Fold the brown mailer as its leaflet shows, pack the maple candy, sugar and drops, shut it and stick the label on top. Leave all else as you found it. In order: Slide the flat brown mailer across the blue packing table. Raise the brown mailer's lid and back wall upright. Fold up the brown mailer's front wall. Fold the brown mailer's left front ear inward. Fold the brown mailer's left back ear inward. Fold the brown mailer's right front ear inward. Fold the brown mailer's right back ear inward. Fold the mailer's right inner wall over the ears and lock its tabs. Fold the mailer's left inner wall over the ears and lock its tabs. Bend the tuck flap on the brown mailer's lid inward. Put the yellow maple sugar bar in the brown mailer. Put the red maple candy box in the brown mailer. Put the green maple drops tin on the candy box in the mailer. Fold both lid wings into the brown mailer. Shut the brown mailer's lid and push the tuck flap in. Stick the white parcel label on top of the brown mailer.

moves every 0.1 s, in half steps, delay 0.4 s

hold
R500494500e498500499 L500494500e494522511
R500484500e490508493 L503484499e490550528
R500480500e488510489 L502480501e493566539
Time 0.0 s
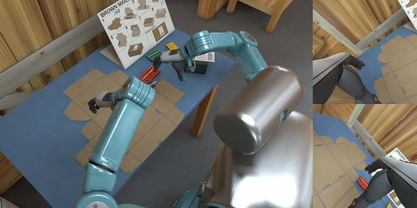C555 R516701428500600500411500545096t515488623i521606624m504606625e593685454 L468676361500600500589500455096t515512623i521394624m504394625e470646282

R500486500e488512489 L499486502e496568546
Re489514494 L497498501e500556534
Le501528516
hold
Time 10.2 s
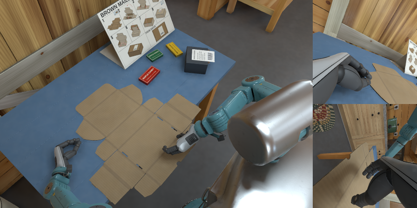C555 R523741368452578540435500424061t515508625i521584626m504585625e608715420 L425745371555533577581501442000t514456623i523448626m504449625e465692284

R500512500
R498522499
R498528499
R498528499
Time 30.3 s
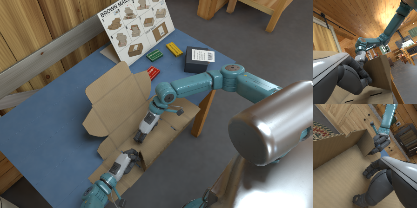C555 R495748383490599507437499422058t513511624i520583625m504584625e580698422 L488744354557565550481570431000t511454619i520459622m505450625e462686262

L507502499501504503500i502493503m500499501
hold
Lt501498500i500502500m500502499
Lt503481494i498513494m501507496
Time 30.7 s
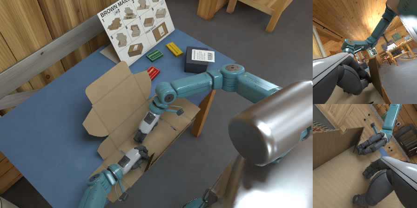C555 R495748383490599507437499422058t513511624i520583625m504584625e580698422 L497745356561569539464568436000t511456619i521457623m503450625e461684270

Lt505469485i496521488m502512493
Lt505472485i495517490
Lt504483491i497509495m501508495
Lt503491495i500505498m500506497
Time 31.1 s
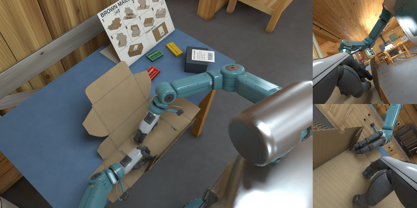C555 R495748383490599507437499422058t513511624i520583625m504584625e580698422 L498745355561570538462568437000t512464621i523451625m503450626e461684270

Lt502498498i503501500m501503498
Lt502506501i503496502m502500500
Lt499512503i501491503m501498501
L486500506500498500500i501492503
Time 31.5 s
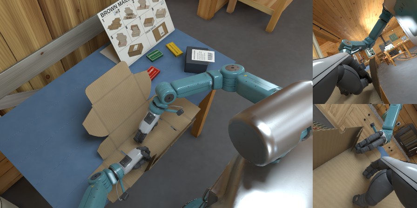C555 R495748383490599507437499422058t513511624i520583625m504584625e580698422 L498745355561569538462568437000t511454619i520458622m503451625e461684270

L464496513504494500500
L436492518507488499500t501497499i499502499m500502499e500500504
L413492520509484500500t503480493i497513494m501507496
L403496503508482497500t506468485i496521488m501511493
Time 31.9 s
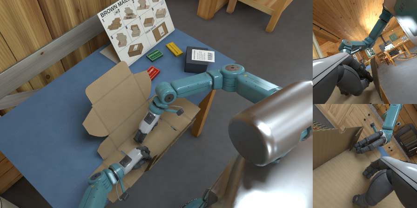C555 R495748383490599507437499422058t513511624i520583625m504584625e580698422 L498745355561570538462568437000t512458619i523455624m504451625e461684270

L404500472505480491500t505472486i496517490m501510494
L405506448500482487500t503482492i498509496m500508496
L405508441495484484500t503490495i501506498m497507497
L403510453488486485500t503498499i504501500m497504498
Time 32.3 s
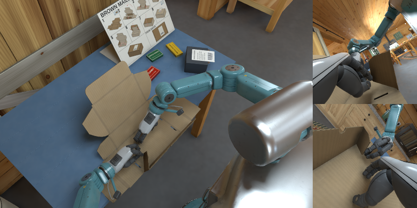C555 R495748383490599507437499422058t513511624i520583625m504584625e580698422 L486743359558568545467570437000t513460620i524455624m504452624e461685271

L398510475481488485500t503505502i504496502m499502500
L402510510477486492500t501511503i501491504m500499501
L412510546475480505500
L446510569481484510500m500499500
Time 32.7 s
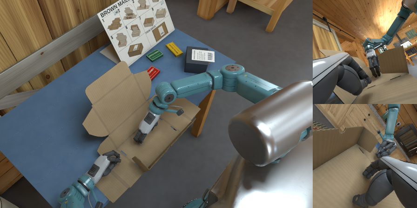C555 R495748383490599507437499422058t513511624i520583625m504584625e580698422 L466743350557563553481573434000t510455618i519457623m505449625e462688266

L494512576489496508500t502489496i499507497m500505497
L534512552497504496500t504474489i498516492m501510494
L552506505506510485500t505468484i497519488m501512492e497498492
L552498473508504484500t505479490i499513492m501507495e482484448
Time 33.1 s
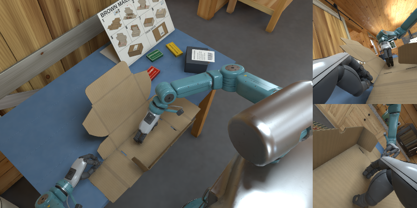C555 R495748383490599507437499422058t513511624i520583625m504584625e580698422 L446745350554567550493563423000t512463621i523452625m504449626e463692276

L548490473509492491500t505488495i502508496m500505497e478468418
L547482480509484496500t504496498i503501500m498504498
L550480486510482503500t504504501i505496502m500501500
L562480499516482513500t503510503i506494503m500498502
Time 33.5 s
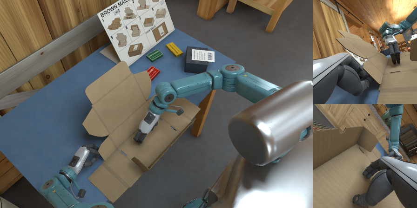C555 R495748383490599507437499422058t513511624i520584625m504584625e580698422 L450747359556568547493561421000t510457619i519456623m504451624e465693283

L569480511520486522500m500498501
L566486526519492528500
L553492537515500533500t502492497i499505498m500504498
L539498541511508535500t504476490i498516492m501509495
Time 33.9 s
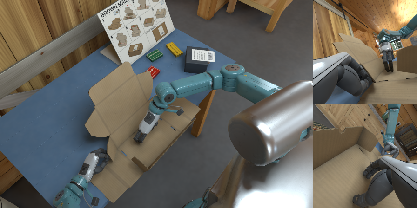C555 R495748383490599507437499422058t513511624i520583625m504584625e580698422 L460744354554562557502566425000t511457619i521455624m504450625e462687265

L528504546506510535500t506467484i497521488m501513493
L519508553500508534500t505474487m501509494
L513512557497506532500t505482491i503513493m499506496
L504514552493504526500t503490495i503507497m497503498
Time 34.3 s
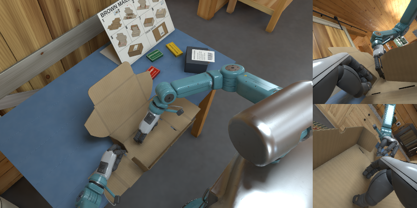C555 R495748383490599507437499422058t513511624i520583625m504584625e580698422 L472740359537563568493575434000t513465621i523451625m504449626e463688256

L496514541492502519500t502498499i504502500m497501500
L495510522t502507502i504497502m500498501
L497506510498498504500t500510503i500493503m500497502
hold
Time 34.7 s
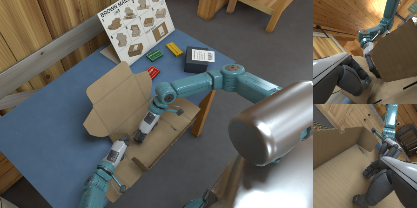C555 R495748383490599507437499422058t513511624i520583625m504584625e580698422 L476742370524570567470571436000t511458619i519455623m507451625e462688264

L499500502500500500500t501494498i499504498m500502499
Lt504477491i497515492m501508495
Lt506468484i497521487m501512492
Lt505474487i499517489m501509494
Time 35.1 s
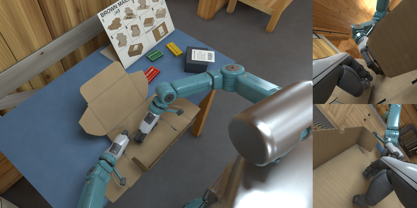C555 R495748383490599507437499422058t513511624i520583625m504584625e580698422 L476744375518574564464566434000t513462620i524452625m504450625e462688269

Lt505483492i502512493m499506496
Lt504492496i503505498m498504498
Lt503499499i504500500m498502499
Lt502507502i503496502m500499501
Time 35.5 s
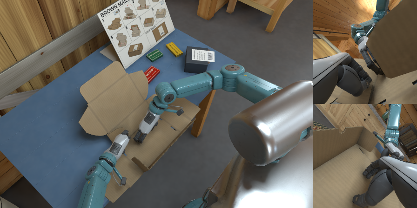C555 R495748383490599507437499422058t513511624i520583625m504584625e580698422 L476744375518574564464566434000t511458619i518455623m505452624e462688269

Lt501511503i500492503m500498501
R509518505t502509500i500489500m500492499 L502502501497500501500m500497502
R514498512499502497500t503523497i500481498m500487498 L510498498488502501500t501507502i500493502m500494501
R525482522496504498500t504536492i500471495m501484497 L519492494479504500500t501505502i501490501m499489501
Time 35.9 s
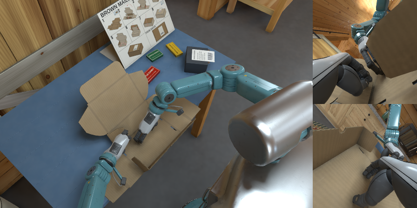C555 R495748383490599507437499422058t513511624i520583625m504584625e580698422 L476744375518574564464566434000t512457618i523456623m503451624e462688269

R537468533489508508500t504537488i500473493m501486497 L527486492470504502500t501504502i500488501m500488501
R548470539482510513500t503527489i500480494m500486497 L532486490464506504500t501502502i499491500m500490500
R548482539478510516500t498483507i501511505m500503503 L529490493469506504500
R528494524t498484508i500507505m500502504 L515496497483504502500i499499499m501499499
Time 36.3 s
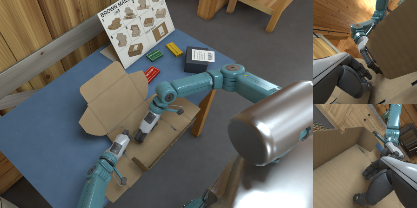C555 R496748383491599507436499423043t514518624i520576625m504577625e581698422 L476744375518576562463564432004t513467621i523448626m503448626e461686269

Rt499487507i500505504m500501503 Lt501499500
Rt500500502i500498501 Li499501500m501502500
R498500499t500505500i500495500m500495500 L500502500500500500500t501498501i499501500m500502500
Rt500506500i500494500m500495500
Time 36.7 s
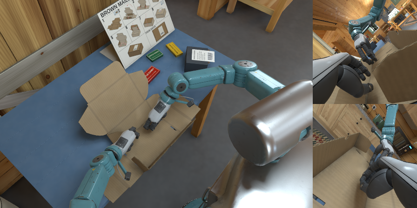C555 R504742391483599496432486428000t516546618i521557622m504562622e596699428 L482741372518588543459546421020t514471624i523437626m503436626e460671275

Rt500505500i500494500m500495500
Rt500504500i500494500m500495500
R500500500t500504500i500494500m500495500 L500500500
R494502495504498497500t500504500i500495500m500495500 L497500501503500499500
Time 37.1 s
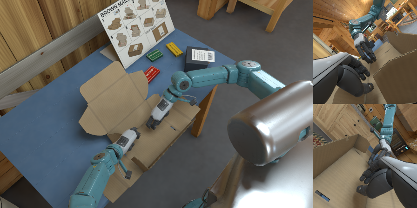C555 R505742391482598495432484429012t515534625i521561626m504563625e598699428 L483741372518590541459544420018t515470624i522437626m504437626e460669276

R481504485508496493500m500495500 L491502500510498498500
R490502493504498497500t500503500i500496499 L495502497505498498500
R523496517489504508500t502518493i499487494m500495497 L512498495487502502500
R551490540477510517500t502520492i499486494m500495497 L525496500477506506500
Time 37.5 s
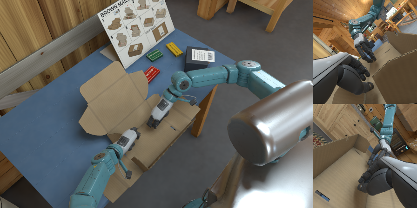C555 R505742392482598495432484429001t515540625i521554626m504557626e598699428 L483742372518590541459544420016t515468625i521438626m504438625e460669276

R561490548471512521500t501512496i499492497m500498499 L524500506477508508500
R557490546471510521500t501504498i498497498m500501500 L517508507481510510500
R556492543472510519500t501501499i498498499m500501500 L514508507484510509500
R564494542473510522500t501502499 L517508511485510510500
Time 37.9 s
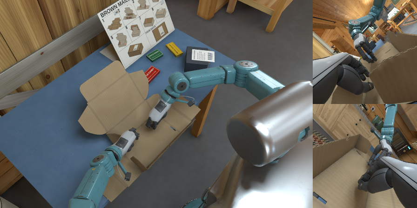C555 R505742391483598495432484428000t515542625i522551626m504552625e597699428 L483742371518589541459545420016t515468625i521438626m504438625e460669275

R573498538476510524500i500497499 L517508511485510510500
R583502532480510526500 L517508511486510509500
R593510524482512529500e605496465 L518508509486508509500
R599516514486512531500 L518510509486508509500
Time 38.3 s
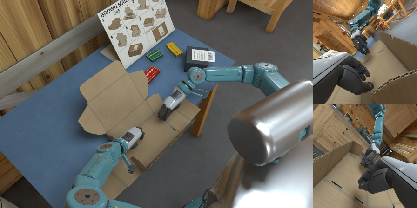C555 R516739400468592477431460440000t514544624i522552626m504552624e618702428 L487743372515595526452530418016t515468625i521438626m504438625e462659286

R600520503489512530500 L516508508486510509500
R593522481492510528500 L516508508486510509500
R582524451499510524500 L517508511485510510500e530486543
R557526426501508519500 L515512510486508509500e523498534
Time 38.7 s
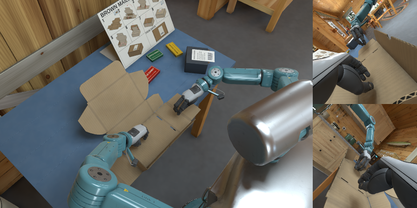C555 R533739407449579467436439453000t514543624i522552626m504552624e639703422 L490744374510598516444518419016t515468625i521438626m504438625e467653297

R520528415502506513500e535542433 L512514507490506506500e517504527
R487524425e511564436 L507518504492504503500e510512519
R468518445501500503500t500502499e490558454 L503518504495502497500e502518510
R469512465e483540477 L502522501496502495500e497524505
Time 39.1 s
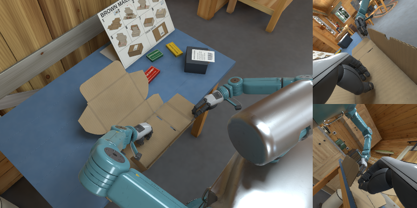C555 R552743404431565468446425461000t514543624i522552626m504552624e657701412 L494746376503600505438506422016t515468625i521438626m504438625e473648307

R481508485
Lt499499499
Rt501503499 Lm500499500
hold
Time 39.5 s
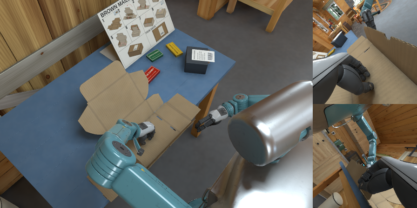C555 R551747389427561471450422462000t514543624i522552626m504552624e661711399 L495748377502600499435500424017t516469625i521438626m504438625e475649311

Lt498497500i500499500
Lt498497500m500498501
R498500504 Lt498496500
Li500499500
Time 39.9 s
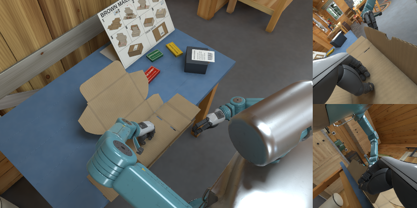C555 R549748387427561471450422462000t514543624i522551626m504552624e660714398 L495748377502600497435499424017t516471624i521439625m504439625e476650312

hold
Ri500498499
hold
R498502504 Lt497496499m500498501
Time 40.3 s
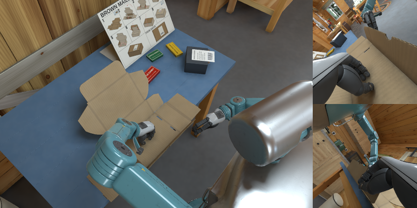C555 R549748387427561471450422461000t514543624i522552626m504552624e659714398 L495748377502600497435499424017t516470625i521438625m504438625e476650312

R492502520500502500500e494508499
R481500540498504499500e483518498
R461492556489502494500e460528511
R440482563481498490500e438528533 L501520498501500498500i500501500
R423476548475496487500e426518547 Lt497495499
R418474522472496485500e425510549
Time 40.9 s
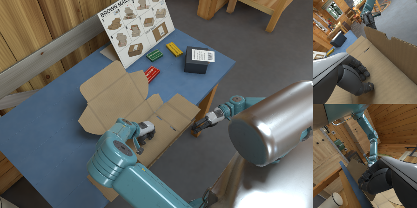C555 R548748390426561471450422462000t514543624i522552625m504552624e659714398 L495748377502600497435499424017t516470624i521437625m504438625e476650312

R425480501471496482500 Lm501498502
R435488486473492479500
R448492479479484480500
R459496474487476482500 Lt496495499
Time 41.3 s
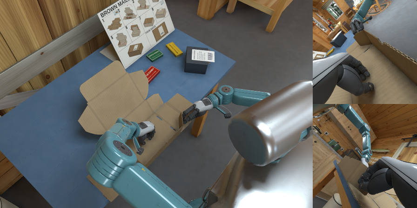C555 R535744399431562461445421472000t514543624i522552625m504552624e647719404 L495748377502600497435499424017t516470624i521438625m504438625e476650312

R467502469492472485500 Lt497495499m500497502
R472504463496470486500 Li500499500
R479508458502468492500 Lm499497502
R488510453510470498500e454496510 Lt499498500
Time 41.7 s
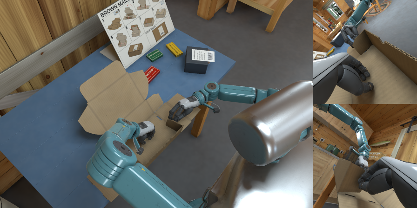C555 R523741395445563445436426480000t514543624i522551625m504552624e633720412 L495748377502600498435499424016t515469624i521438625m505438625e476650312

R496510460511476501500 Lm499496502
R501508469508482502500 Lt500499500
R499506484504488500500
Lt501500500
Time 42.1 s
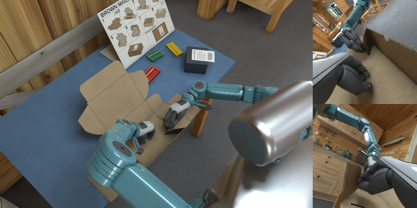C555 R519743386463566434436431466000t514543624i522551625m504552624e620720415 L495748377502600498435500424014t513467624i521438625m504439625e475650312

Lm500496502
Lt502501500
R498500504 Lm500495502
R490500519501504503500 Lt503501500
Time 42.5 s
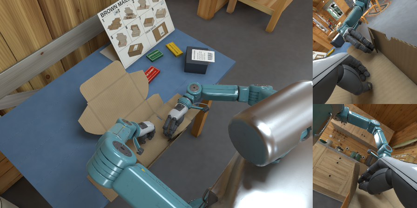C555 R520744381471569434442432455000t514543624i522552625m504552624e615720416 L495748377502600498435500424014t513467624i521438625m504438625e475650311

R478498542501508507500 Lt503501501
R468496569500512509500 Li500500501m500494503
R470494588500516509500 L500520496t504502501
R494498597495518506500 Lm499494503
R525504599490518502500e517488511
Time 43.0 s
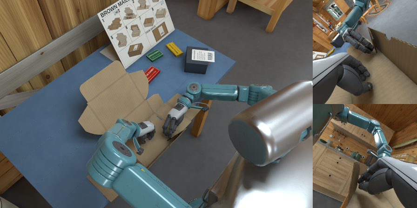C555 R519744382470569434442432456000t514543624i522552625m504552624e614719416 L495748377502600498435500424014t513467624i521438625m504439625e475650311

R544506598491518495500
R545506596493516487500 Lt504503501
R532506585500512478500
R515504575507506470500 Li499498500m500493503
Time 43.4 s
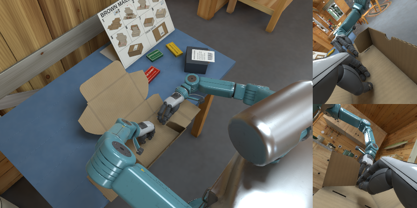C555 R514743399459566437442428463000t514543624i522552625m504552624e611719416 L495748377502600498435500424014t514467624i521438626m504438625e475650311

R488504570511504465500
R465506572515504467500
R445506566514504473500
R433508558512504481500 Lt501503501
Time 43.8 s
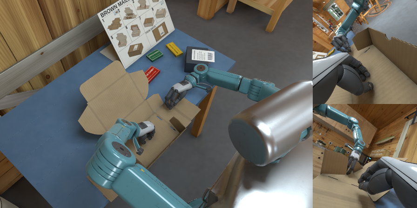C555 R522744418457567439432432473000t514543624i522552625m504552624e615715420 L495748377503600498435500424015t515468624i521439626m504438625e475650311

R432508530508500489500 Li501499500
R438512485501496498500
R462514455491496504500 Lt500503501
R509510448484502509500e560542498 Lm500493503
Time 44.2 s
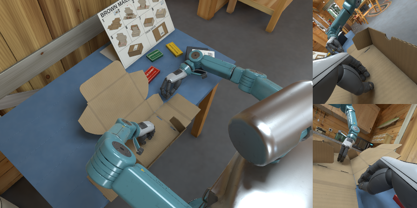C555 R517745433472580447418451470000t514543624i522552625m504552624e601706425 L495748377502600498435500424016t517468624i520438625m504438625e475650311

R541500456477510513500e608552505 Li500501500
R545494462475516516500 Lt499504501
R532486465480520521500
R522480462485522524500 Lm499492503
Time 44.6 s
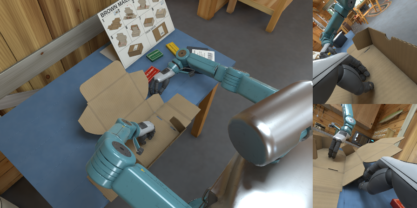C555 R505747432475581446417454468000t514543624i522552625m504552624e584703421 L495748377502600498435500424016t517468624i521437625m504438625e475650311

R514474453496520525500 Lt498504501
R502474440509516525500
R489478435519512524500 Lt498504501
R475486440527506521500
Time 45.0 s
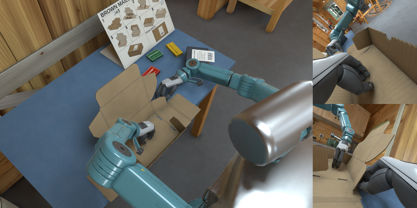C555 R513745423461569439421441484000t514543624i522552625m504552624e606713421 L495748377502600498435500424016t517468624i521438625m504438625e475650311

R468494449531500519500
R462500460531492514500e477506497 Lt498505501m500492503
R458506469533490511500e465498506 Lt497505501
R450512476534492504500e457496509
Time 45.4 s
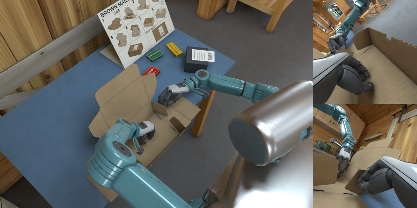C555 R513739412442563448431428490000t514543624i522551625m504552624e621719415 L495748377502600498435500424016t516468624i521438625m504438625e475650311

R447518481532494499500e453494507
R453522491525498495500e455492508
R464520499518500496500
R481512501 Lt496505501
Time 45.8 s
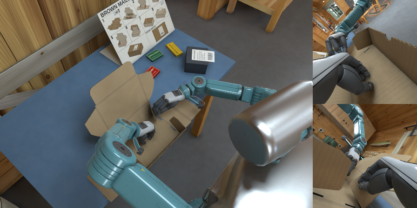C555 R506739403436566461440425471000t514543624i522552625m504552624e617721414 L495748377502600498435500424016t516468624i521438625m504438625e475650311

R493504501503500495500
R504496497502500488500 Lt496506501m501492503
R511488492505500478500
R516482486507498470500
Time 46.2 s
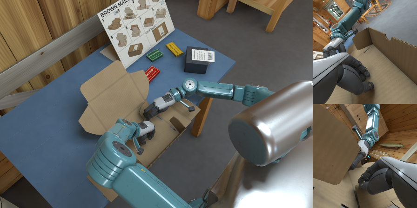C555 R496743401438574473440433456000t514543624i522552625m504552624e608720416 L495748377502600498435500424016t516468624i521438625m504438625e475650311

R520480483509498466500 Lt495506500
R522478484509498466500 Lm500492503
R521474486512496468500
R518464491518492474500 Lt495505501
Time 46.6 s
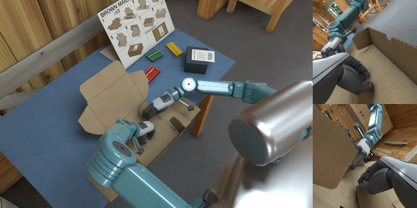C555 R497742400445579475435440454000t514543624i522552625m504552624e608715419 L495748377502600498435500424016t516468624i521438625m504438625e475650311

R515456497525488482500e479444523 Lt499500500i500501500m500497501
R513454500528484485500 Lt500493499i500505499m500501500
R513454500530482486500 Lt502488497i499508498m500504499
R514454499530482486500 Lt502487497
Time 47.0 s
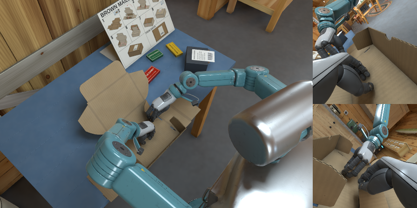C555 R502738397465592481424461449000t514543624i522552625m504552624e607703427 L495748377502600498435500424017t515470624i521438625m504438625e475650311

R513456500527484487500 Lt501489497
R512462502523486490500 Lt501493498i500499500m500501500
R508474502517488493500 Lt500496499i501497500m500499500
R504488500509494496500 Lt500499500i501496501m500498501
